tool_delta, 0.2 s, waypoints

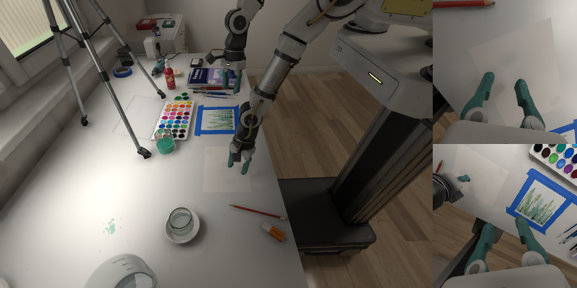R 41 357 645, -7 98 -18, -68 8 73, 36. L 57 539 439, -16 97 -18, -81 -3 58, 36. Camera 581, -2 70 71, 100 3 0

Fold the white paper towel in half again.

R503506529504504482500 L515500498500487486500
